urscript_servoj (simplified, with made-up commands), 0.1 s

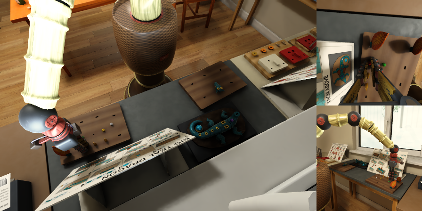R joints 54 47 25 58 0 50 -140, 468 -594 40, 0 0 -100, -100 5 0, 10. Torso joints 195. Camera 806 -441 694, -43 27 -86, 56 83 -2
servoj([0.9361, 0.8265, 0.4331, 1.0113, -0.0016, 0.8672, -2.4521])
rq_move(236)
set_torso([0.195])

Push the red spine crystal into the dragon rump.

servoj([0.9366, 0.8206, 0.4332, 1.0151, -0.0016, 0.8691, -2.4527])
rq_move(255)
